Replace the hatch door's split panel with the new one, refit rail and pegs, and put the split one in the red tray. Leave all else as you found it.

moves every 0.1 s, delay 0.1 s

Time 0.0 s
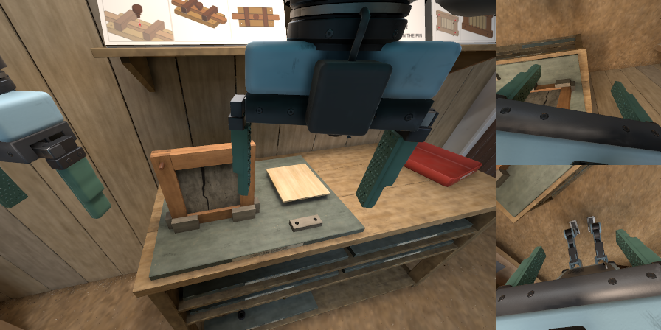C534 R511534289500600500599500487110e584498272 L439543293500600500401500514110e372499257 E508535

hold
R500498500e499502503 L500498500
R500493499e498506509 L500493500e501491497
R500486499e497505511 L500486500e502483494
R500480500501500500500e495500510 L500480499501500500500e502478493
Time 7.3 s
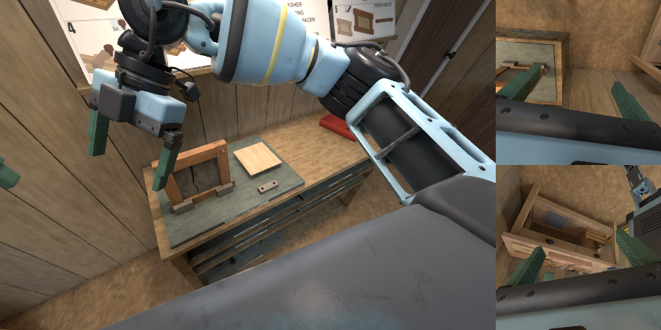C544 R449554303459582460587522456110e544533335 L408547287500600500406500466110e378491217 E480545

R475505488470525503500e506520503
R476504490468525501500e506522503
R477502492466525500500e505521502
R478502495463524499500e506523502
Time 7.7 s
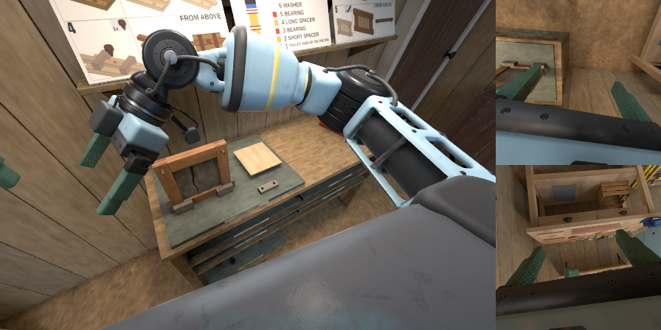C544 R438556297439560448564497423110e546541336 L408547287500600500406500466110e378491216 E480545

R480499499462524499500
R482500503461523498500
R484501507459522498500
R486502511457521497500
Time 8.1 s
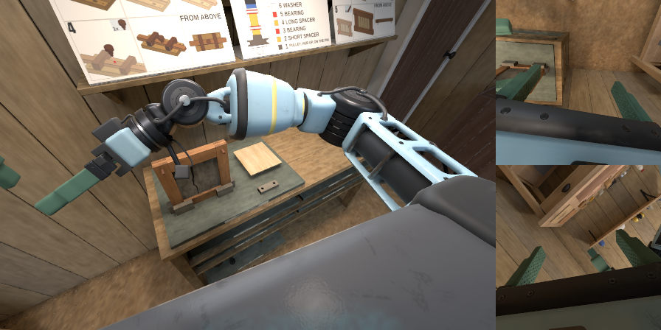C544 R429557297421531447534450420110e548550336 L408547287500600500406500466110e378491216 E480545

R489503514457521498500
R492505517457520498500
R495508521457518499500
R497510523457517500500
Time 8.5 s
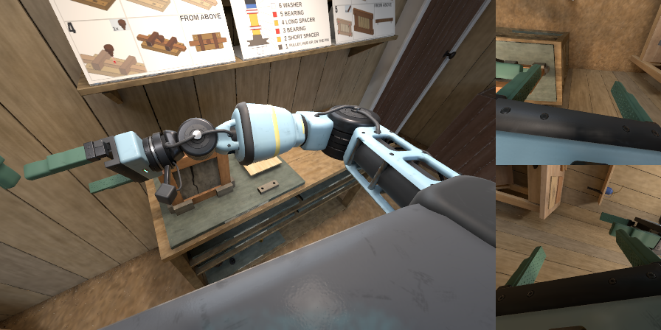C544 R424558302407505462511409461110e551558336 L408547287500600500406500466110e378491216 E480545

R500514525458517500500e507521496
R504516526459517501500e507515497
R507518526460516503500e507516496
R509522525461515503500e506518495
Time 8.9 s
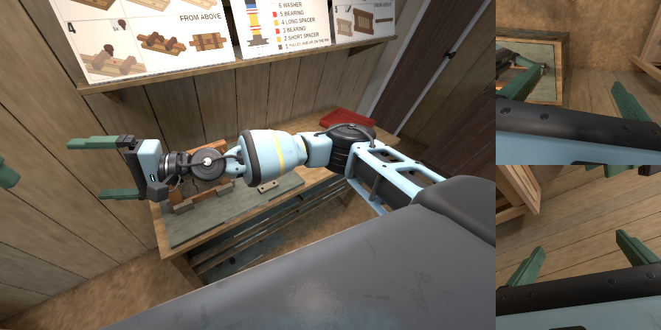C544 R424563313401489489509403521110e554568334 L408547287500600500406500466110e378491216 E480545

R511522525464515504500e506516495
R514525523466515505500e506516495
R516525522468514506500e506515495
R517525520471513506500e506513495
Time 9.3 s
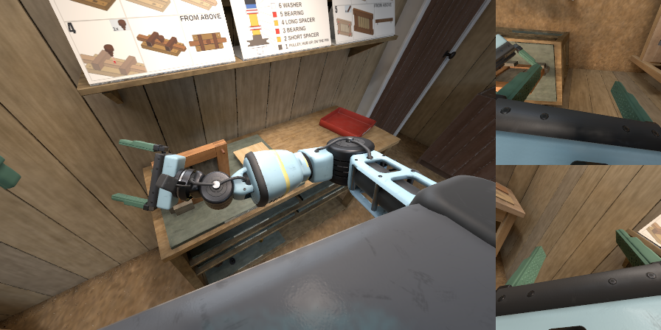C544 R429573324403485519524428565110e557575332 L408547287501600500406500466110e378491217 E480545

R518525517473513506500e505512495
R518525515476513506500e505511495
R518524513478512506500e504511495
R518521511481511506500e504509496
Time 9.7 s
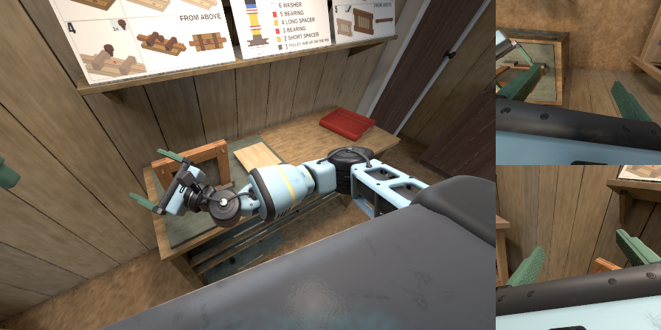C544 R436584331410490543543462582110e559581330 L408547287501600500406500466110e378491217 E480545

R517521509483510505500e504508497
R515517508486509504500e503507497
R513515506488508504500e503506497
R511512504491507504500e502505497
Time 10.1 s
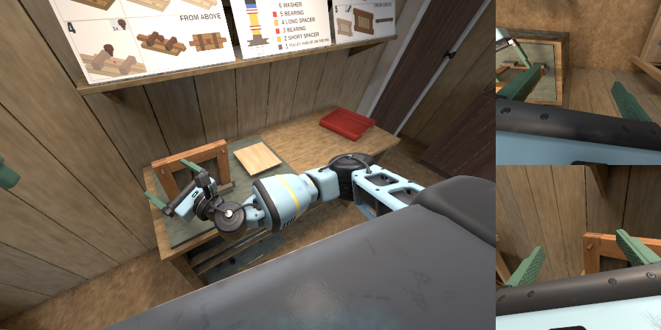C544 R444593335418496558558487581110e561584328 L408547287500600500406500466110e378491216 E480545

R509509503493505503500e502504498
R507507502495503501500e502503499
R504505501497502501500e501502499
hold
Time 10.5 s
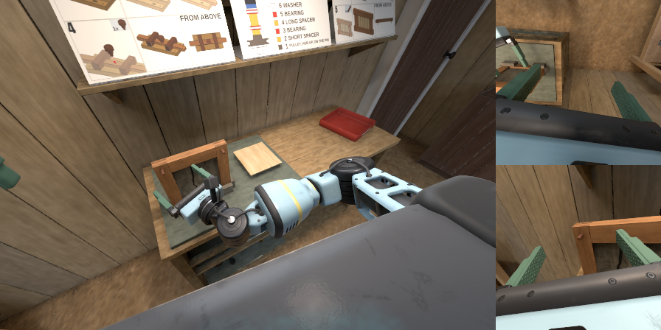C544 R448597337423500564564499577110e562586327 L408547287500600500406500466110e378491216 E480545

hold
hold
hold
hold
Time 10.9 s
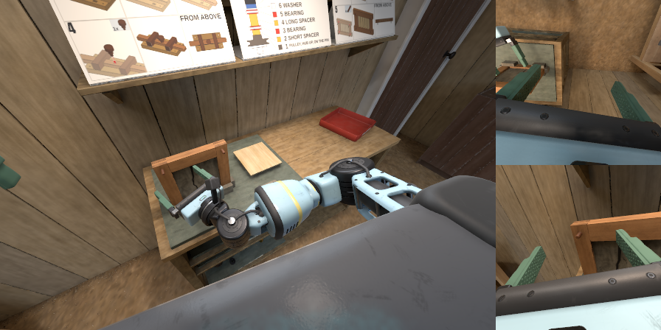C544 R448598337424500565565500576110e562586327 L408547287500600500406500466110e378491216 E480545

L499500500500499500500
L495499499501497500500
L489498498502494500500
L483498496502490500500
L477498494503487500500
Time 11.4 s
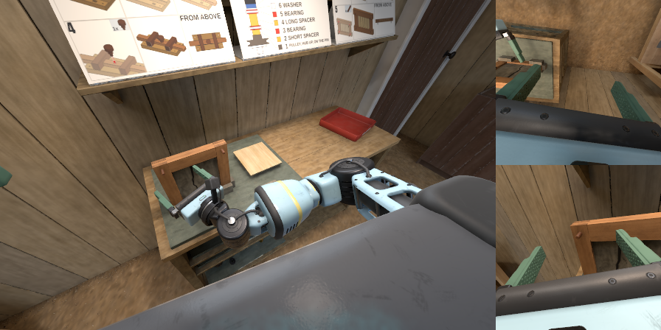C544 R448598337424500565565500576110e562586327 L405547287500600502408501460110e377492215 E480545

L472498492503484499500e493508478
L467499489504481499500e493510475
L464500487504478498500e491514472
L463503485504476497500
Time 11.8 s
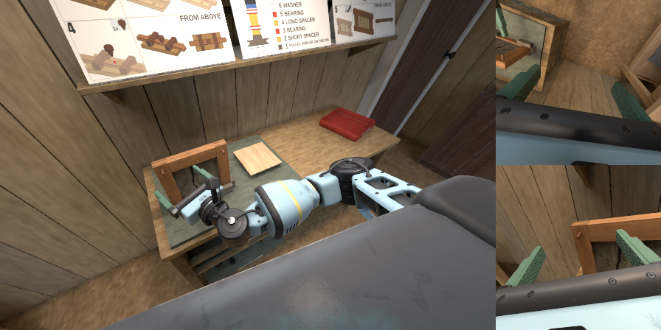C544 R448598337424500565565500576110e562586327 L392546283501600507421505438110e374495206 E480545

L461506483504474496500
L462511483504473495500e488528472
L464516483504473494500e489531473
L468521484503473492500e488536477
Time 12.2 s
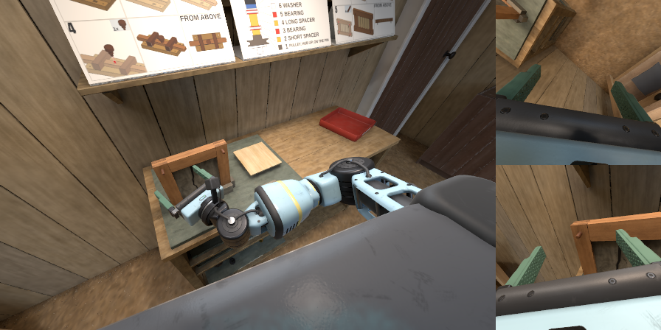C544 R448598337424500565565500576110e562586327 L376550276504599514452514414110e369506194 E480545

L472525486502473491500e488540481
L476530490501474490500
L483534496500476489500
L489535501499478489500e489545500
